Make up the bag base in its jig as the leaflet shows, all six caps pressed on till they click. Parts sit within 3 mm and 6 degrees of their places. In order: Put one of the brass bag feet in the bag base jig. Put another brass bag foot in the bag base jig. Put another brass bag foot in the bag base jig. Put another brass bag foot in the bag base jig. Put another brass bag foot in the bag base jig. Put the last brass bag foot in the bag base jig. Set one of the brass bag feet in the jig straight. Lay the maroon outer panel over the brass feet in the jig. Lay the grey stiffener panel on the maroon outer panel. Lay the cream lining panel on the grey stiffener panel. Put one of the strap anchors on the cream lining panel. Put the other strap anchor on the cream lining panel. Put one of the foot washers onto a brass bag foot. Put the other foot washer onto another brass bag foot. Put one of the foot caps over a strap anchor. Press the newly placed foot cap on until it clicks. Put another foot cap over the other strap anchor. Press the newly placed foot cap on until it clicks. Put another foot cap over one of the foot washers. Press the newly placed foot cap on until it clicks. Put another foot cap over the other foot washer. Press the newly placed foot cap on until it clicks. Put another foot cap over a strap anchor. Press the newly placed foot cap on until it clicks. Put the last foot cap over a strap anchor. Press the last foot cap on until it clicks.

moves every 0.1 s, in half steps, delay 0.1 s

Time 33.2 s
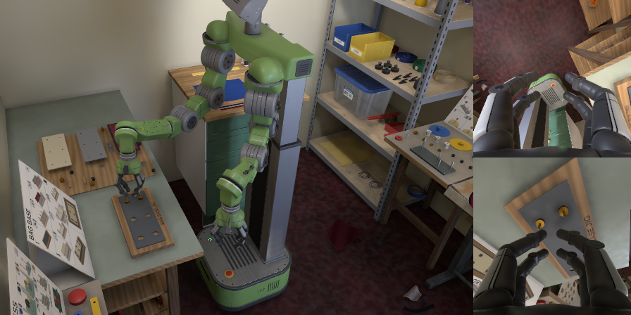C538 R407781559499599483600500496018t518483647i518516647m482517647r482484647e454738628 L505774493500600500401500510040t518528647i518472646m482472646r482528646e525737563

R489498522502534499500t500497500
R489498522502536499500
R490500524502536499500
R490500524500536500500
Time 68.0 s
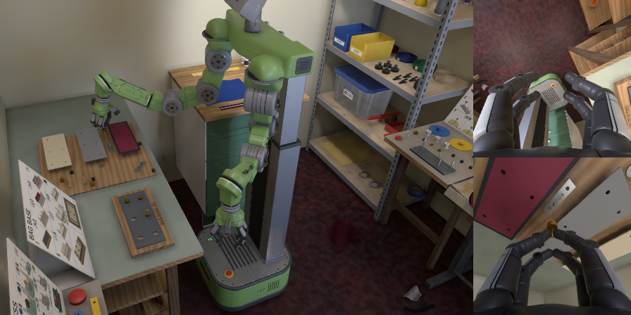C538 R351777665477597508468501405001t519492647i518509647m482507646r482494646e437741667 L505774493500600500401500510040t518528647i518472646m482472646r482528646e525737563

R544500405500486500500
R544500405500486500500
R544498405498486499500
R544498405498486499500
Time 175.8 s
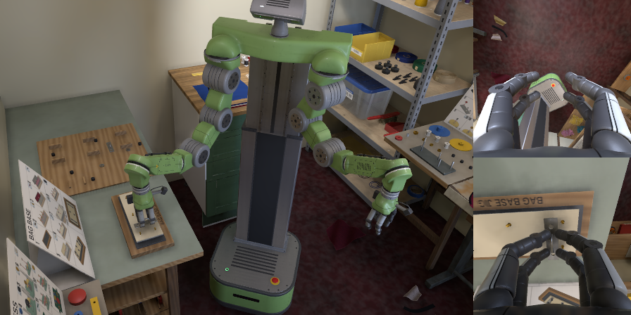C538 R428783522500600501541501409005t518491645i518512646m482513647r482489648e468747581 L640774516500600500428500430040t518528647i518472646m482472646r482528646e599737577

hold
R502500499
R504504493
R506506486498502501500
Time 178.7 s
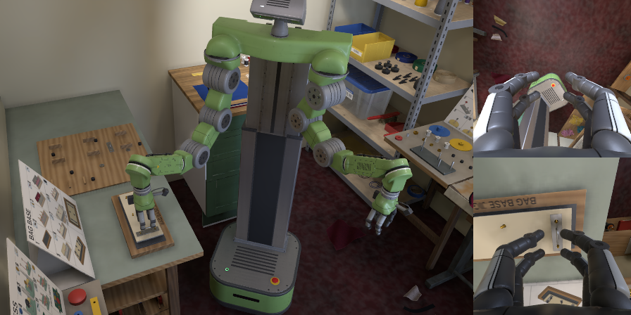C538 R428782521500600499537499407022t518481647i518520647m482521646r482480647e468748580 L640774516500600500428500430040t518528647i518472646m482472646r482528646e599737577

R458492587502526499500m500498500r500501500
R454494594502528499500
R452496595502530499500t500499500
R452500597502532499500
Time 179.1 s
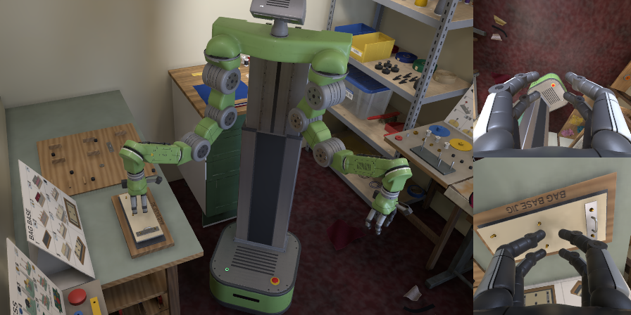C538 R419780539500600499519499402019t518483646i518518646m482519646r482482646e468746590 L640773517500600500428500430040t518528647i518472646m482472646r482528646e599737577

R452500597502532499500
R452500595500534500500
R452500595500534500500
R452500597502534499500
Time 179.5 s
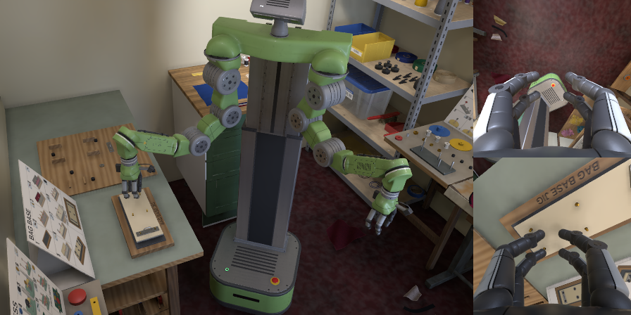C538 R409780559500600498495499400020t518482646i518518646m482518646r482482647e468746599 L640774516500600500428500430040t518528647i518472646m482472646r482528646e599737577

R452500597502534501500
R452500597502536501500
R452500595502536499500
R454500594502534499500
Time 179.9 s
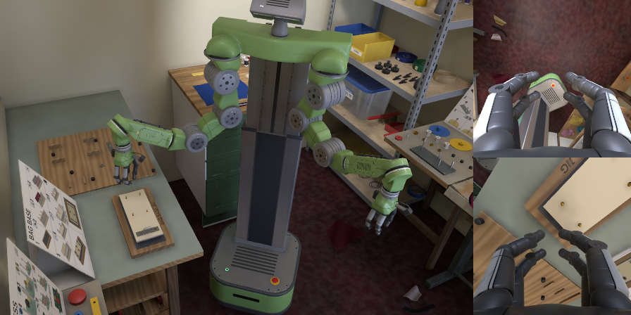C538 R399781579500600499469499405020t518482646i518518646m482518646r482482647e466746605 L640773517500600500428500430040t518528647i518472646m482472646r482528646e599737577

R454500596502532501500
R452498597502532501500
R452498597500532500500
R452498597500532500500
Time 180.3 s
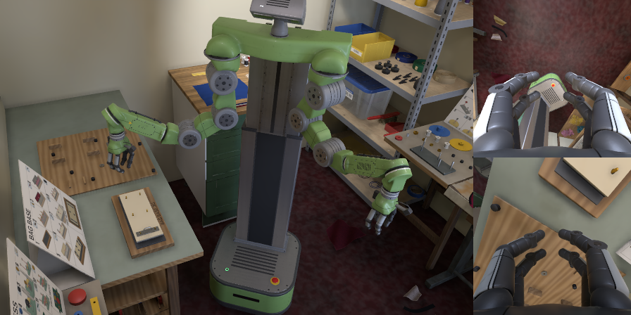C538 R389781599501600499447500415020t518482646i518518646m482518646r482482647e460746611 L640773516500600500428500430040t518528647i518472646m482472646r482528646e599737577

R454500596502530501500
R454500594502528501500
R454498594501528502500
R454498596501526502500
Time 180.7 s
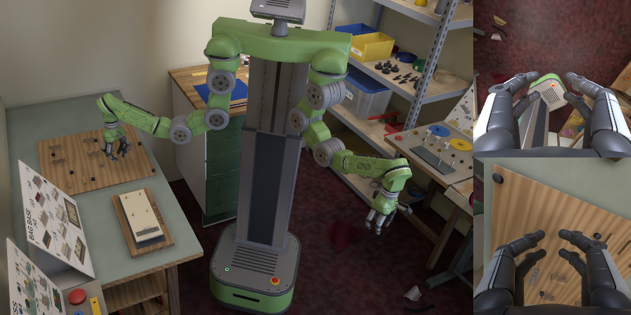C538 R379781619501600499430500429020t518482646i518518646m482518646r482482647e452745617 L640773517500600500428500430040t518528647i518472646m482472646r482528646e599737577

R454500596501524502500
R454502594501524502500
R454506594502524501500
R454512594502522501500
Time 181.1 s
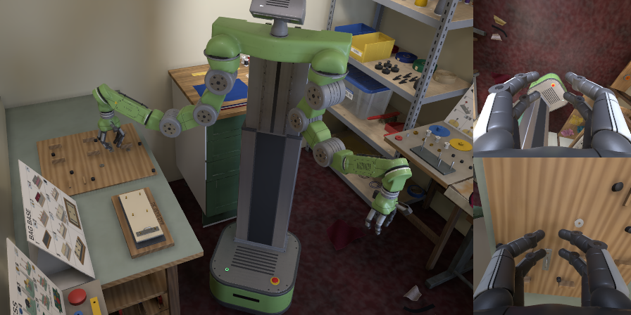C538 R369782639501600499418500443020t518482646i518518646m482518646r482482647e442742625 L639773517500600500428500430040t518528647i518472646m482472646r482528646e599737577

R457518589501518502500
R463524575501516502500
R471526558501512504500
R481524536501506504500
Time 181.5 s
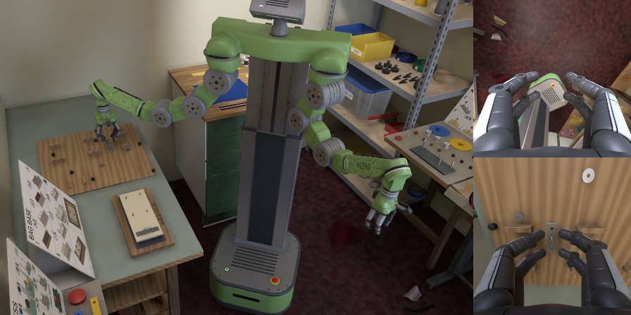C538 R360786657502600499411501454020t518482646i518518646m482518646r482482647e433736635 L639773517500600500428500430040t518528647i518472646m482472646r482528646e599737577

R492520517
R499512502
R502502499501500502500
hold
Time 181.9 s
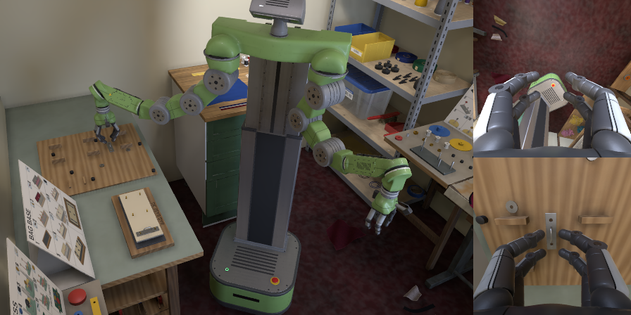C538 R358790661501600499410500456020t518482646i518518646m482518646r482482647e431734637 L639773517500600500428500430040t518528647i518472646m482472646r482528646e599737577

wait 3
R502498499
hold
hold
R504508499
R506518498502500501500
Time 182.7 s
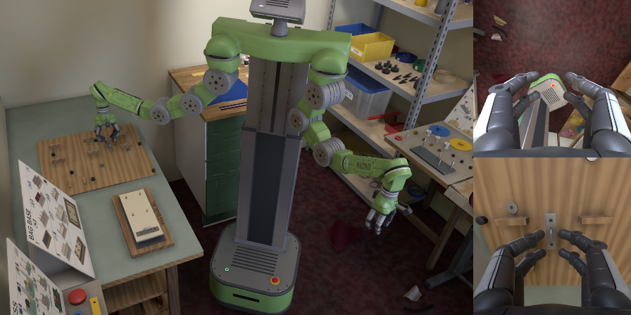C538 R358790660500600499410500456020t518482646i518518646m482518646r482482647e431735637 L639773517500600500428500430040t518528647i518472646m482472646r482528646e599737577

R506526498
R504528499
R502528499
R502522499
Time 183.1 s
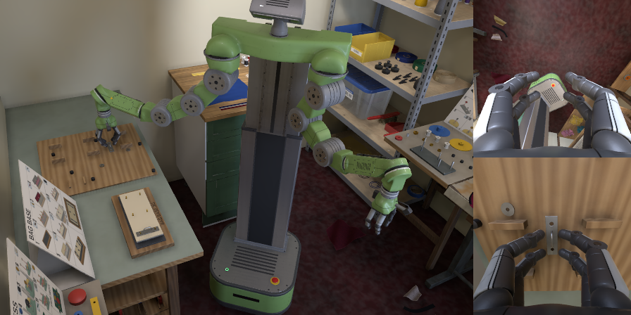C538 R359795660500600500410500456020t518482646i518518646m482518646r482482647e432737636 L639773517500600500428500430040t518528647i518472646m482472646r482528646e599737577

R502514501
R502508501
hold
hold
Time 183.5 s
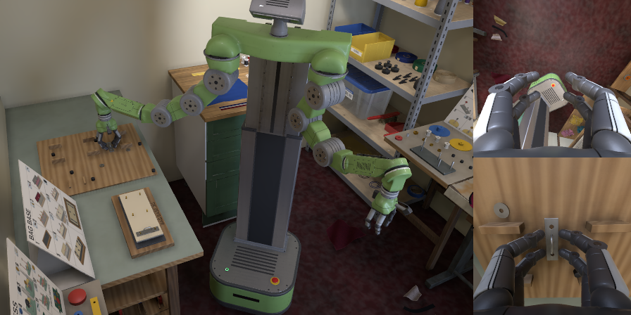C538 R359799660500600500410500456020t518482646i518518646m482518646r482482647e432737636 L639773517500600500428500430040t518528647i518472646m482472646r482528646e599737577

Rt500502500i500498500m500498500r500503500
Rt500504500i500496500m500496500r500505500
Ri500495500m500496500
Rt500504500i500495500m500496500r500505500
Rt500504500i500498500m500496500r500501500
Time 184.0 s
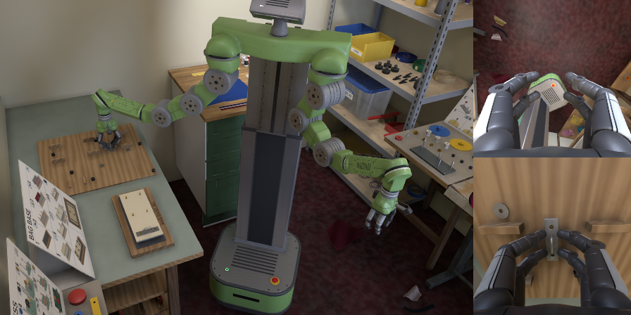C538 R359799660500600500410500456014t518485646i518515646m482515646r482485647e432737636 L639773517500600500428500430040t518528647i518472646m482472646r482528646e599737577

Rt500504500i500501500m500495500
Rt500504501m500495500
Rt500504501m500495500
Rt500504500m500494500r500499500
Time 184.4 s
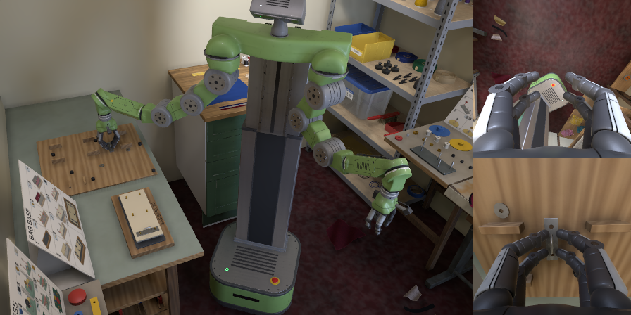C538 R359799660500600500410500456009t518489646i518515647m482512647r482486647e432737636 L639773517500600500428500430040t518528647i518472646m482472646r482528646e599737577

Rt500502499i500496499m500496498r500504499
Rt500505497i500491497m500491496r500509497
hold
hold
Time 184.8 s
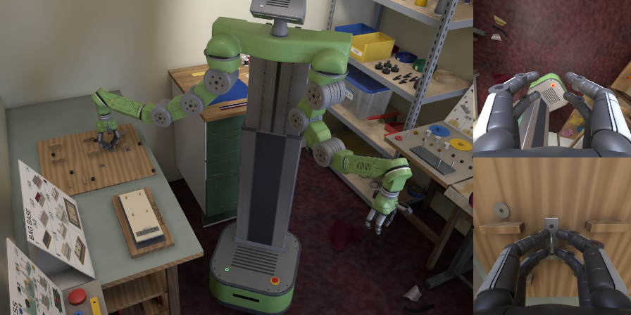C538 R359799660500600500410500456006t519490647i518512646m482511647r482487647e432737636 L640773517500600500428500430040t518528647i518472646m482472646r482528646e599737577

hold
R502500499
R502494499
R502488499
R502482501
R502476501
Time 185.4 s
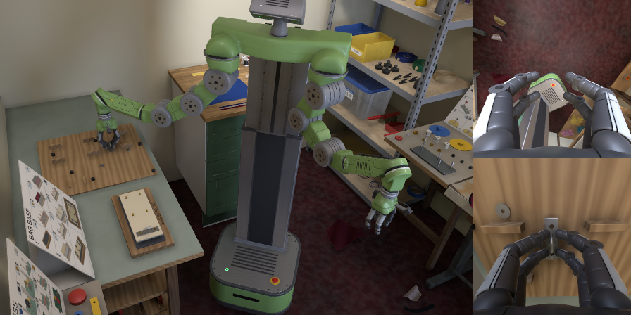C538 R359798660500600500410500456006t518490647i518512646m482511647r482487647e432737636 L639773517500600500428500430040t518528647i518472646m482472646r482528646e599737577

R502472499
R505458495
R507446490500496500500
R513456480500492500500
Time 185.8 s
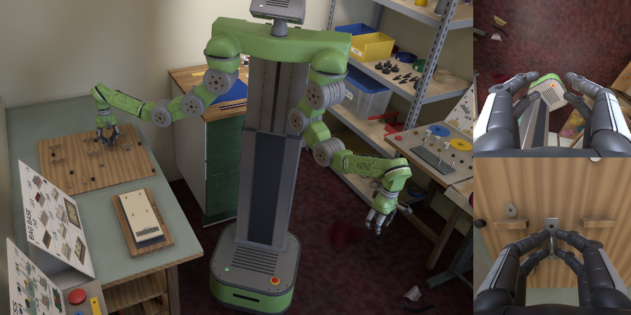C538 R359790659499600500410500456006t518490647i518512646m482511647r482487647e432737636 L639773517500600500428500430040t518528647i518472646m482472646r482528646e599737577

R518472468499490498500
R528488451499484498500
R535494434500476500500
R544498419499470498500
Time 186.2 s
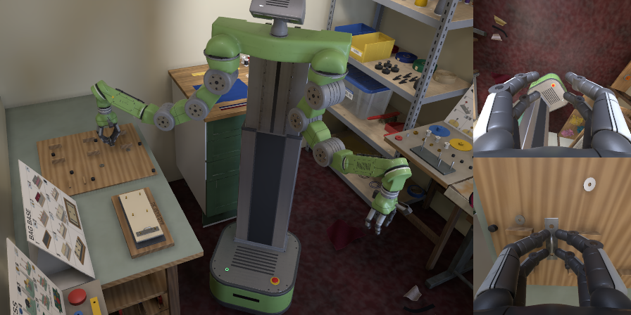C538 R363785651499600500415500447006t518490647i518512646m482511647r482487647e435739633 L639773517500600500428500430040t518528647i518472646m482472646r482528646e599737577

R546496412499466498500
R546498412499464498500
R545498415499464498500
R544498419499464498500
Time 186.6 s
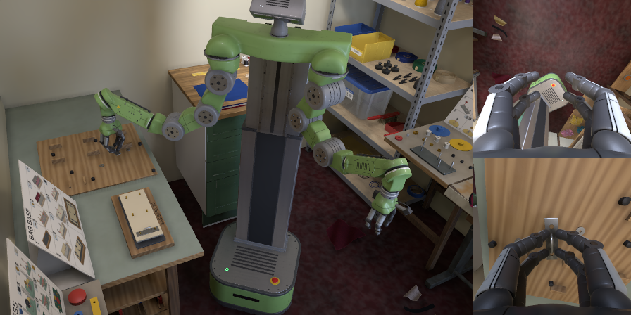C538 R372785633499600501431500428006t518490647i518512646m482511647r482487647e444746624 L639773517500600500428500430040t518528647i518472646m482472646r482528646e599737577

R542498422499464498500
R539498425499464498500
R538496429498464499500
R537496431498464501500
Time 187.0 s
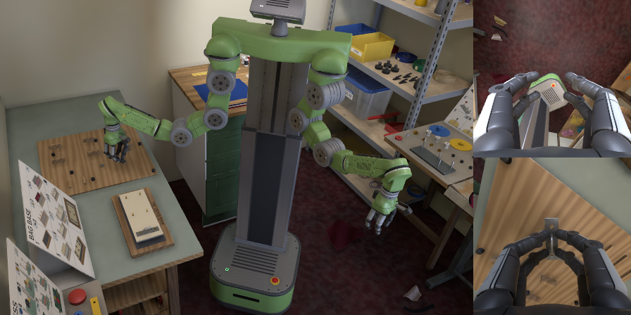C538 R381785616500600501452501412006t518490647i518512646m482512647r482487647e452748617 L639773517500600500428500430040t518528647i518472646m482472646r482528646e599737577

R535496434500464500500
R534498436499464498500
R534498436499464498500
R533496439499464498500
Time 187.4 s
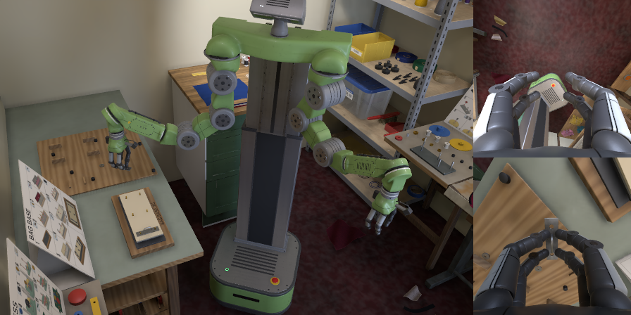C538 R388784602499600501477501403006t518490647i518512646m482512647r482487647e459749613 L640773517500600500428500430040t518528647i518472646m482472646r482528646e599737577

R531496439498466501500
R531498441498466501500
R532498443499464498500
R532496443499464498500
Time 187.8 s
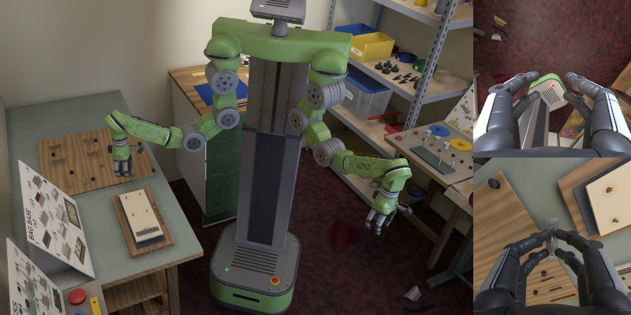C538 R394784589499600501503501400006t518490647i518512646m482512647r482487647e464748609 L640773516500600500428500430040t518528647i518472646m482472646r482528646e599737577

R530496444498464499500
R530496444498464501500
R530498446500466500500
R526496453500470500500
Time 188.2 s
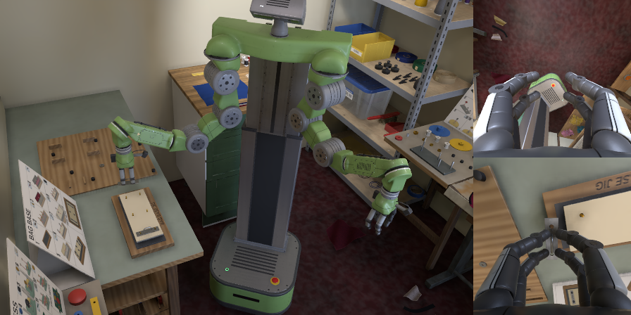C538 R401783576499600500529501404006t518490647i518512646m482512647r482487647e466748606 L640773516500600500428500430040t518528647i518472646m482472646r482528646e599737577

R520496461498476499500
R515498473498482499500
R508498485500488500500
R505500495
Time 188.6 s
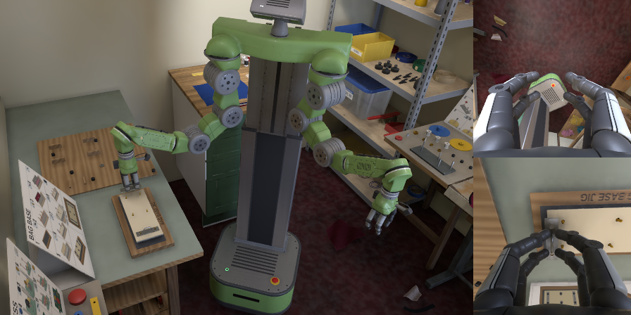C538 R404783568500600500544500410006t518490647i518512646m482512647r482487647e468747604 L640774516500600500428500430040t518528647i518472646m482472646r482528646e599737577

hold
R501498502
hold
hold
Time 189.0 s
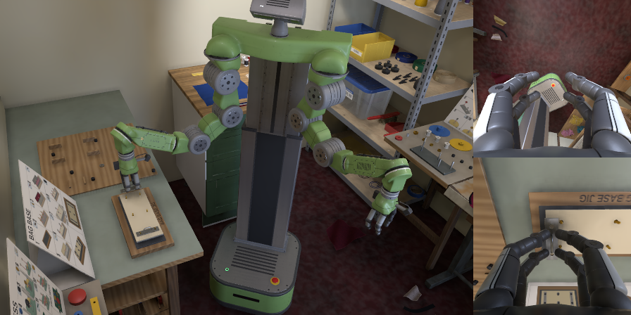C538 R405783568500600500545500411006t518490647i518512646m482512647r482487647e468747603 L640773517500600500428500430040t518528647i518472646m482472646r482528646e599737577

R502502499
R505504495
R509506487498502501500
R510510483
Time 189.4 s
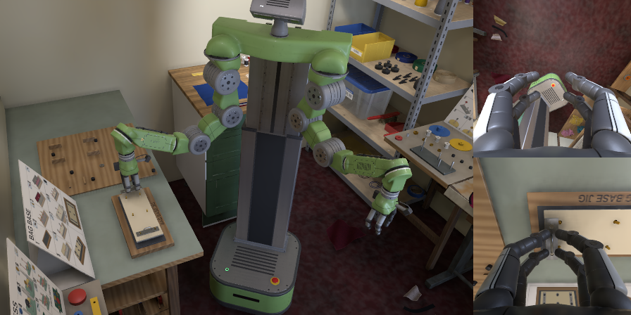C538 R405784567500600500545500411006t518490647i518512646m482512647r482487647e468747603 L640773517500600500428500430040t518528647i518472646m482472646r482528646e599737577

R508508485
R506506490
R503502497
hold
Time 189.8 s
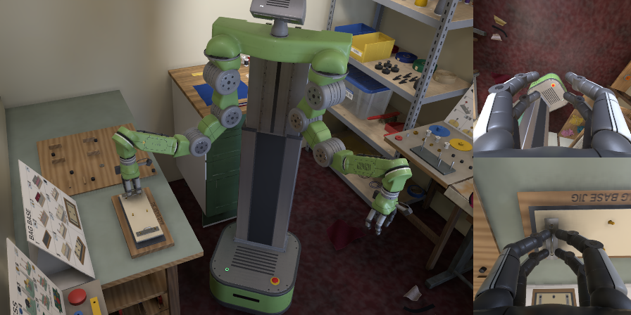C538 R407786564499600500545500410006t518490647i518512646m482512647r482487647e469749602 L640773516500600500428500430040t518528647i518472646m482472646r482528646e599737577

hold
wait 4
R501506504
R501512504499502498500
R501516502
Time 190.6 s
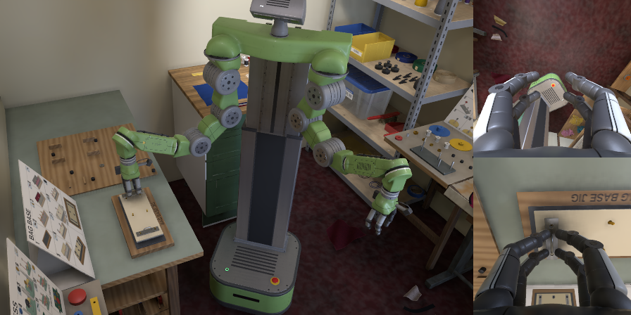C538 R407786564499600500544500410006t518490647i518512646m482512647r482487647e469749602 L640773516500600500428500430040t518528647i518472646m482472646r482528646e599737577

R501514502500500500500
R502510501
R502506501i500494498m500492496r500507497
Rt500501498i500498498m500496497r500503498
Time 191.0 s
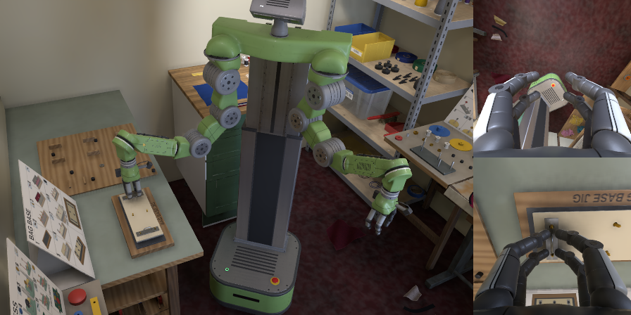C538 R407789564500600500544500410006t518490647i518512646m482511647r482487647e469751603 L640773516500600500428500430040t518528647i518472646m482472646r482528646e599737577

Rt500493500i500505500m500505499r500496500
Rt500488500i500510501m500511500r500491500
Rt500487501i500511502m500512501r500490501
Ri500507501m500508501
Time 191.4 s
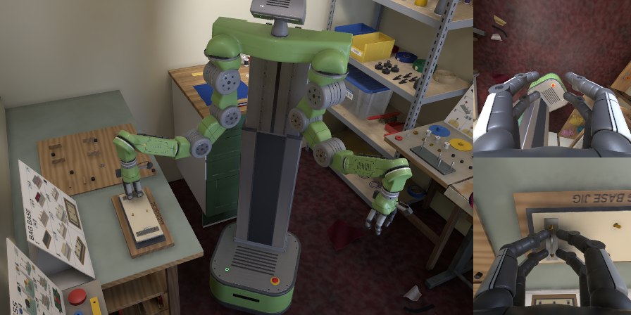C538 R407789564500600500544500410016t518484646i518516646m482515646r482484646e469751603 L640774517500600500428500430040t518528647i518472646m482472646r482528646e599737577

Rt500497500
Ri500502500m500501500r500499500
hold
hold
R501492502
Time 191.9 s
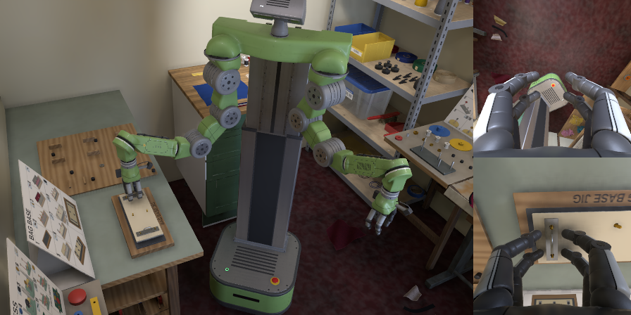C538 R407790564500600500544500410030t518477647i518523647m482523647r482477647e469751603 L640773517500600500428500430040t518528647i518472646m482472646r482528646e599737577

R501484502
R501472502
R500466500
R500468500
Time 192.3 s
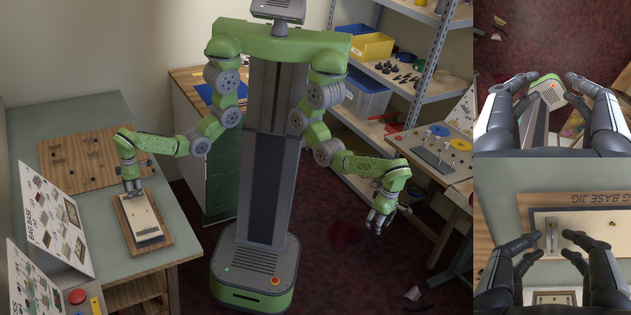C538 R407785564500600499544500410031t518477646i518523647m482523647r482477647e469750602 L640773516500600500428500430040t518528647i518472646m482472646r482528646e599737577

R501478502
hold
hold
hold
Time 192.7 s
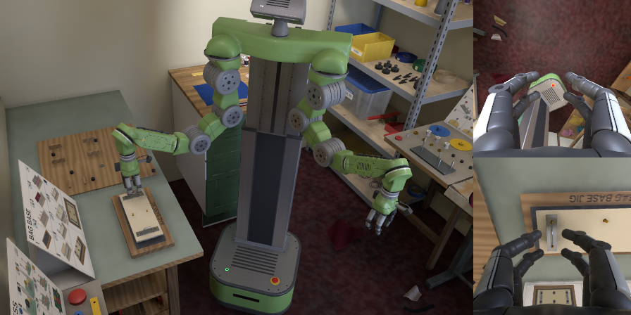C538 R407782564500600500544500410031t518477646i518523647m482523647r482477647e468747602 L640773517500600500428500430040t518528647i518472646m482472646r482528646e599737577

Rt500498501i500502501m500503501r500497501
R501498502t500486504i500514503m500515503r500485503
Rt500472505i500532504m500533504r500467504
Rt500458500i500541500m500543500r500459500
Rt500464496i500537496m500536496r500463496
